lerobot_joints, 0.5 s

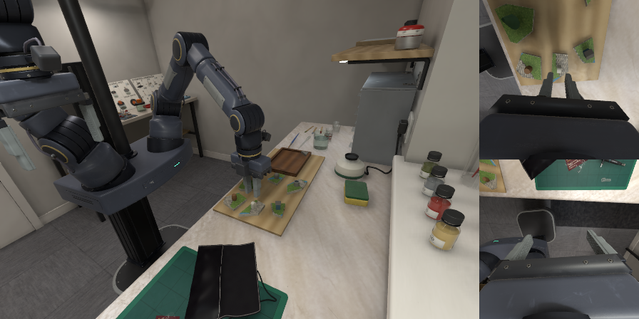R joints -8 -10 -10 104 -22 85 0, 313 -326 1117, 0 0 -100, 0 -100 0, 110. L joints -33 63 -14 69 -7 58 102, 546 -31 865, 0 0 -100, 95 -30 0, 23. Torso joints 506. Base. Camera 762 -512 1253, -41 79 -47, 90 42 -9
{"right_j1.pos": -7.7, "right_j2.pos": -10.2, "right_j3.pos": -9.9, "right_j4.pos": 104.3, "right_j5.pos": -21.9, "right_j6.pos": 85.4, "right_j7.pos": -0.4, "right_grip.pos": 100, "left_j1.pos": -33.0, "left_j2.pos": 63.4, "left_j3.pos": -14.3, "left_j4.pos": 68.6, "left_j5.pos": -6.6, "left_j6.pos": 57.6, "left_j7.pos": 101.8, "left_grip.pos": 21, "t1.pos": 505.9, "forward.pos": 0.0, "left.pos": 0.0, "turn_left.pos": 0.0}

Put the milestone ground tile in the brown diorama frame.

{"right_j1.pos": -7.7, "right_j2.pos": -10.3, "right_j3.pos": -9.9, "right_j4.pos": 104.3, "right_j5.pos": -21.9, "right_j6.pos": 85.4, "right_j7.pos": -0.4, "right_grip.pos": 100, "left_j1.pos": -31.8, "left_j2.pos": 67.5, "left_j3.pos": -14.3, "left_j4.pos": 68.7, "left_j5.pos": -6.4, "left_j6.pos": 53.2, "left_j7.pos": 101.7, "left_grip.pos": 21, "t1.pos": 505.9, "forward.pos": -0.1, "left.pos": 0.0, "turn_left.pos": 0.0}
